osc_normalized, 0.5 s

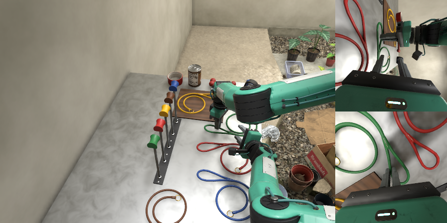R 513 -437 28, 5 9 -100, 51 85 10, 6. L 435 -327 104, 24 -91 -34, -24 -39 89, 41. Camera 633 416 942, 9 -72 -69, -100 -6 -7

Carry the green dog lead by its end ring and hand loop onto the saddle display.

[-0.022, 0.059, 0.269, 0.412, -0.251, -0.016, 1.00, 0.035, -0.081, -0.083, 0.000, 0.000, 0.000, 0.25]
